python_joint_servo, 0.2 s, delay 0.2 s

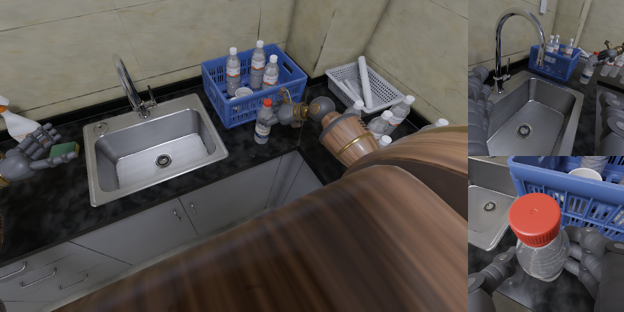R joints 2 38 90 66 -48 54, 617 -398 955, 69 34 -64, 44 -90 0, 51, tips 0 -37 144, 23 29 146, 0 32 147, -23 29 146. L joints 31 25 53 108 -81 4, 683 273 1066, 40 -91 -7, -91 -41 12, 126, tips 0 76 145, 23 -74 147, 0 -74 147, -23 -74 147. Torso joints 883. Camera 115 -29 1594, 50 -23 -83, -41 -91 0
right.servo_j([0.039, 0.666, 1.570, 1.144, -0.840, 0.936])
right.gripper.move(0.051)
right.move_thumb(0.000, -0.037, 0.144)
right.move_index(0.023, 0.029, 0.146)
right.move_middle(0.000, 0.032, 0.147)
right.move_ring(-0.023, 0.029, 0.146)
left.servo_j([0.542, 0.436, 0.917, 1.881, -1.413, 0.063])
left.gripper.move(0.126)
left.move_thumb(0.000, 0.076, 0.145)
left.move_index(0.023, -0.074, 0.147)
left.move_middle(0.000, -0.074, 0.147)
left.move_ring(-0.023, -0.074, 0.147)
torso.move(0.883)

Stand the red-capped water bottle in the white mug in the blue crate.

right.servo_j([0.068, 0.766, 1.704, 1.121, -0.910, 1.126])
right.gripper.move(0.036)
right.move_thumb(0.000, -0.014, 0.139)
right.move_index(0.023, 0.018, 0.144)
right.move_middle(0.000, 0.019, 0.144)
right.move_ring(-0.023, 0.018, 0.144)
left.servo_j([0.534, 0.440, 0.930, 1.887, -1.411, 0.066])
